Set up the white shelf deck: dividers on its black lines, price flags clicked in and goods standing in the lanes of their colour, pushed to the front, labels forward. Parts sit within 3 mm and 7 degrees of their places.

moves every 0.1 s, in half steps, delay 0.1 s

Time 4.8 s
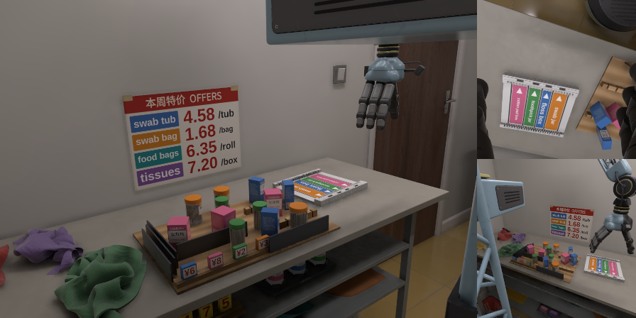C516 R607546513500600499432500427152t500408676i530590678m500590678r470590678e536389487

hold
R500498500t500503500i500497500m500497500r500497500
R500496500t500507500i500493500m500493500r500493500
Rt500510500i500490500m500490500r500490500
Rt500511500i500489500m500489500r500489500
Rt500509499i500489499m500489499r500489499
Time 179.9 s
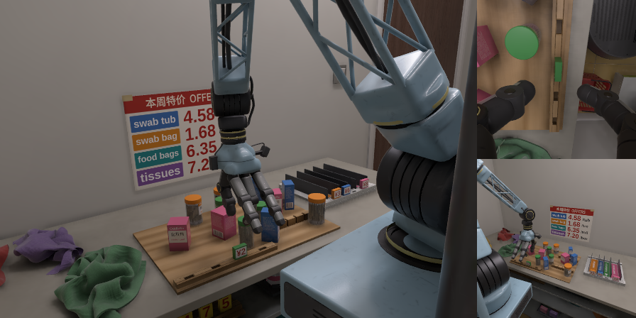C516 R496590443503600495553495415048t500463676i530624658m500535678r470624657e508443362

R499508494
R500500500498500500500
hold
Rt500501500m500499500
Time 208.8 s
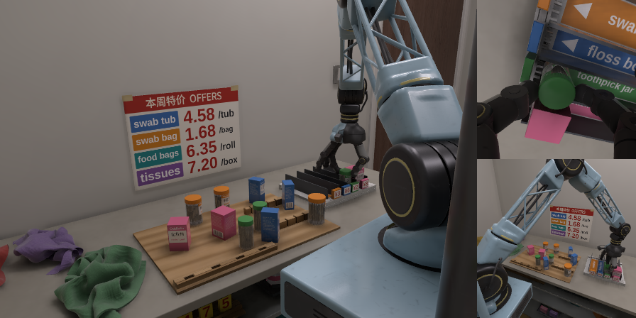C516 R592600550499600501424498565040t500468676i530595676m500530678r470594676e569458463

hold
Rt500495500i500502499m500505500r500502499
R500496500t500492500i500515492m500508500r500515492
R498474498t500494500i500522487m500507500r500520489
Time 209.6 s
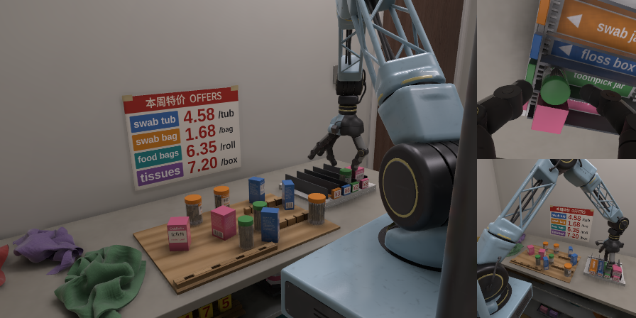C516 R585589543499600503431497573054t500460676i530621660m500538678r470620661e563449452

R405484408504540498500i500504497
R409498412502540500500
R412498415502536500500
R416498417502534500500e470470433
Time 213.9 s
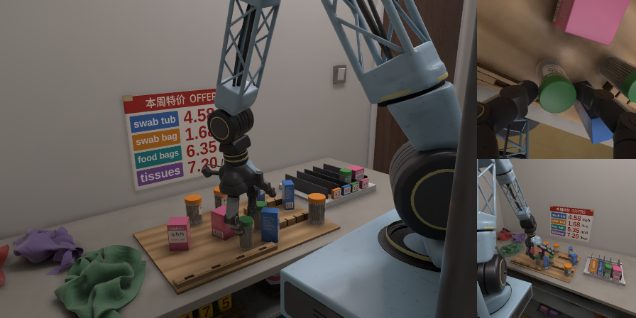C516 R500602460509598516545481587039t500467676i530622660m500530678r470624657e527435399

R500486500i500492506m500487496r500493506
R500460500t500509498i500493505m500487497r500492506
R500426500i500496503r500492506
R502396500i500499501r500492506
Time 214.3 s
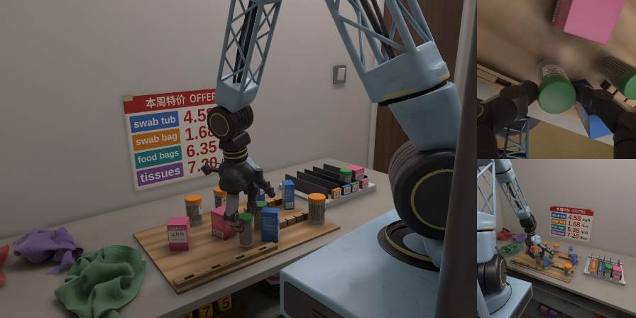C516 R500596460509598516545481587037t500467676i530608670m500528678r470615664e534431395

R511392511498490500500r500492505
R532410537496472496500i500501499r500492505
R549434559491456495500r500492505
R552460565489450495500r500492505
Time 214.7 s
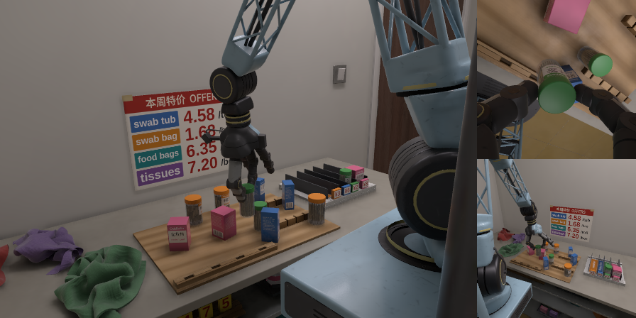C516 R504576465507599516532483593037t500467676i530608670m500528678r470606671e552426391

R551480561492452497500i500497502r500492504
R549490559494454497500i500495503r500496502
R549492559494452497500r500497501
R551496559494452497500i500498501r500497501
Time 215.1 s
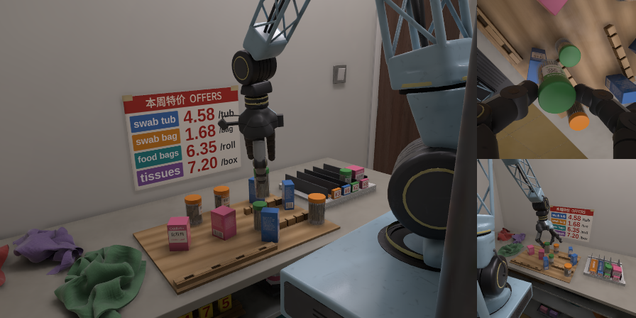C516 R515572478505599511497489599037t500468676i530605672m500528678r470598675e555426396

R551500559494452497500i500498501
R551500559496452498500
R551500559496452498500
R551500561496452498500i500498501r500499500
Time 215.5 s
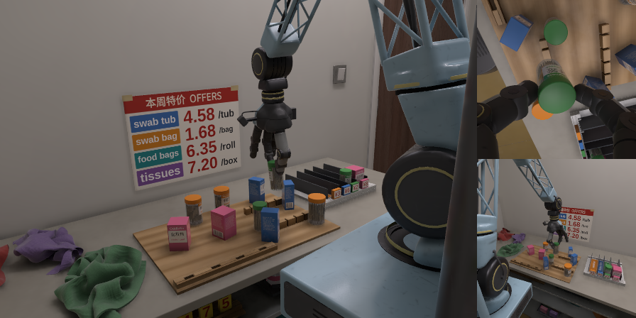C516 R525571490502600507462494592037t500468676i530603673m500528678r470595676e554428403

R551502563494450499500
R554502564494448501500
R558502566496446502500i500498501
R558502566496444502500
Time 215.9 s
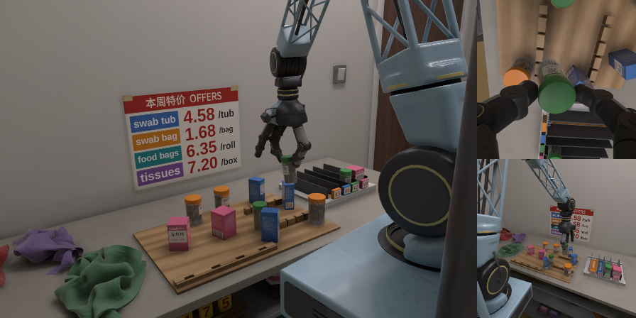C516 R536572503500600503431498572037t500468676i530601674m500528678r470594676e554430414

R560500568496444502500
R559502572496442502500
R563502573496440504500
R565502575496438504500
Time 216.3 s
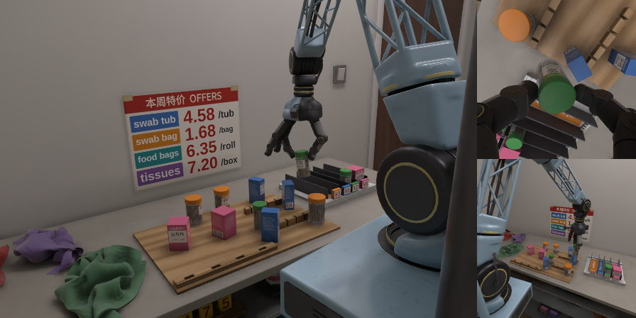C516 R549572518497600499407498537037t500468676i530600674m500528678r470594676e557435428

R567502577497436506500e524532572
R567502579497434508500
R570502583499432508500
R574504584499432510500
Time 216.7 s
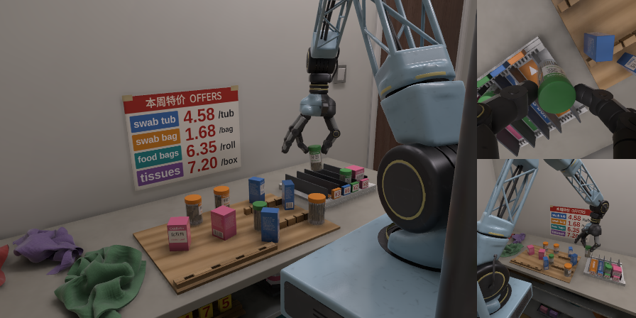C516 R563573534493600493401492490037t500468676i530600674m500528678r470594676e564443444

R574506586499430510500
R572510586501430512500
R570514583501432512500
R558518564501446510500
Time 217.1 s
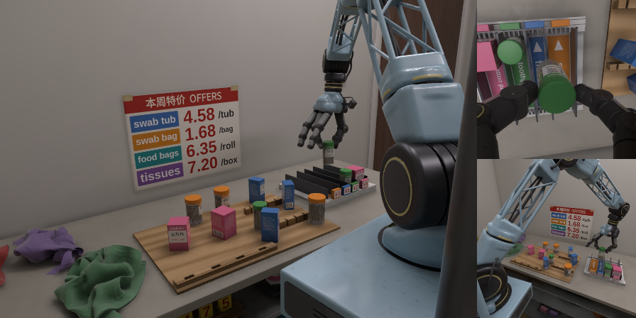C516 R578574553489599487419484443037t500468676i530600674m500528678r470594676e577455461

R537524544503464508500
R517518522502482504500i500498500
hold
hold
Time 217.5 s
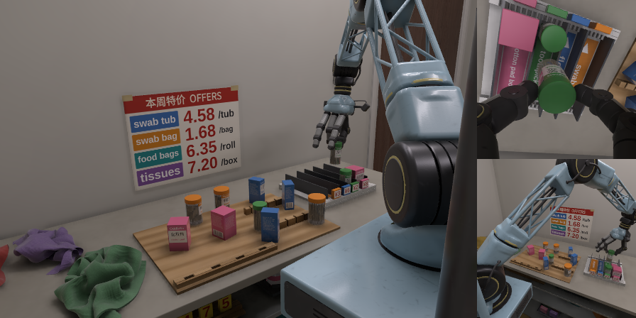C516 R585578561488598485436480426037t500468676i530598675m500528678r470594676e582461467

R500498498i500497501
hold
R502514498502500500500
R502532496
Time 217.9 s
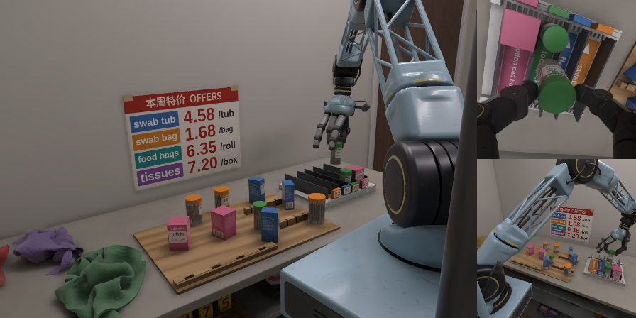C516 R585578561488598485436481426037t500468676i530596675m500528678r470594676e582461467

R502544496502498498500
R502542498
R500528498
R500512498
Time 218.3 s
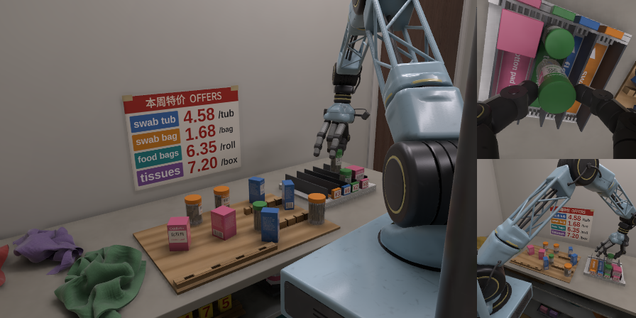C516 R585587560489598486436483425037t500468676i530595676m500528678r470594676e582463469

Re494500501
hold
R500500500
hold
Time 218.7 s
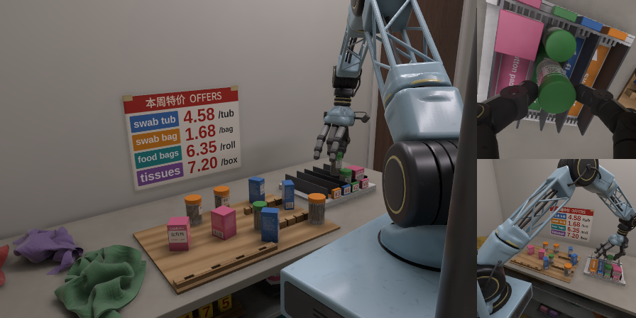C516 R585588560489598486436483425037t500468676i530595676m500528678r470594676e581463469

hold
R498502500
R498508500500502502500
R498516500
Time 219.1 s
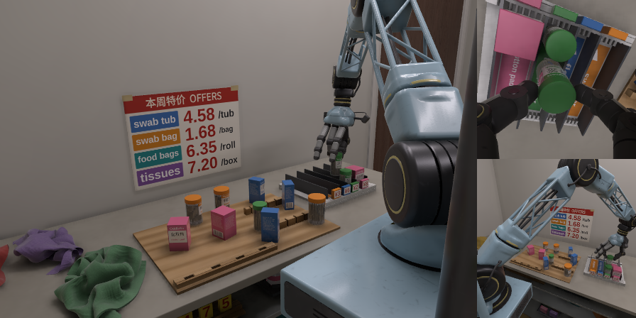C516 R585589560489598487436482425037t500468676i530595676m500528678r470594676e582464469

R500522500
R500536500
R500548500
R502550498
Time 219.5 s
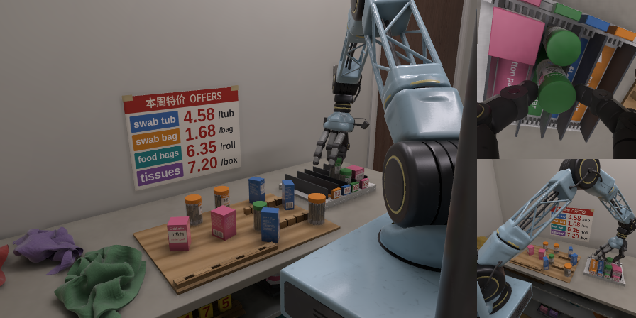C516 R585596560488598486436482425037t500468676i530595676m500528678r470594676e582467472

R504540496
R503520494
hold
hold
